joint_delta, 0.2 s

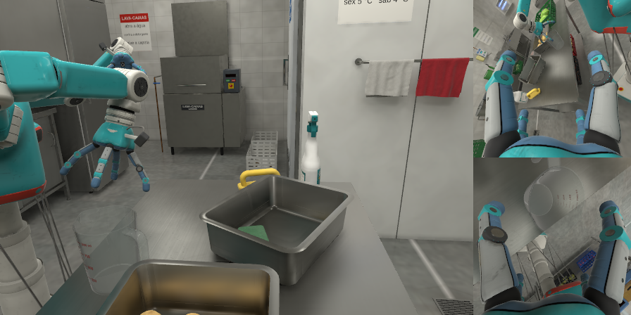R joints 67 117 -66 129 -66 104 59, 202 -481 198, -40 -11 -91, -80 52 29, 126, tips 0 -85 115, 85 0 116, 0 84 116, -85 0 115. L joints 76 36 -27 76 -54 89 -137, 459 55 380, -33 -84 -42, -93 36 0, 126, tips 0 73 123, 73 0 123, 0 -73 123, -73 0 123. Torso joints 492. Camera 33 -1170 463, 57 76 -32, 79 -61 -3

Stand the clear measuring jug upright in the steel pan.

R492530492502480493437500t500499500i500500499m500501500r500500500 L500500500501500500501500
